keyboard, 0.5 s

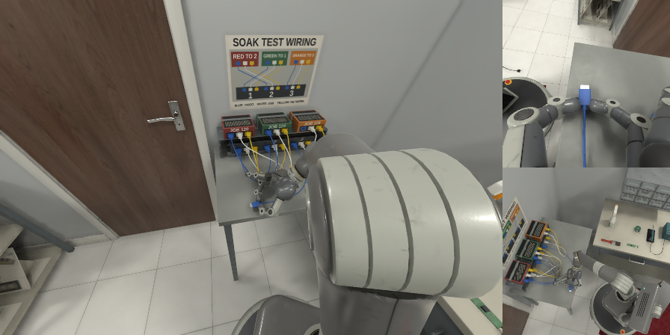R 35 532 382, -64 76 -7, -23 -10 97, 13, tips 0 -22 158, 30 126 156, 0 15 160, -30 123 159. Base. Head 17 41. Camera 559, 1 67 74, 100 -1 0

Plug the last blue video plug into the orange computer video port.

> d5 r84 w5 e6 x13
